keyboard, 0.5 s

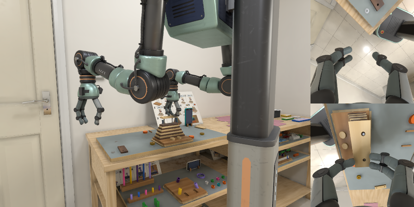R 97 180 1024, 0 100 0, -46 0 89, 30, tips 0 -24 130, 12 22 131, -12 22 131. L -261 136 710, 0 100 0, 92 0 -39, 48, tips 0 33 146, 12 -32 146, -12 -32 146. Base. Camera 326, 0 10 99, 100 2 0

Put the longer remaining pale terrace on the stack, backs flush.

R> f11 x15
